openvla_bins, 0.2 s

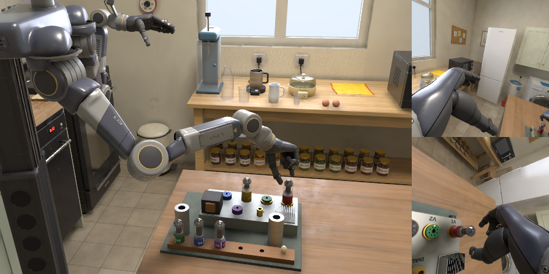R 245 119 1237, 31 94 15, 69 -33 65, 31, tips 15 15 124, 15 78 126, 6 43 75, -10 41 66, -21 39 59. L -171 -378 1499, 68 69 -22, -72 60 -35, 96, tips 15 12 123, 21 -106 124, 4 -106 125, -13 -107 122, -28 -104 102. Base. Camera 797, -2 -91 -42

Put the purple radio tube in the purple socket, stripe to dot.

115 125 116 132 152 141 81 128 128 128 128 128 128 129 128 128 128 128 128 128 128 128 128 128 128 128 128 128 255 128 128 128 128 128 128 128 128 128 128 128 128 128 128 128 128 128 128
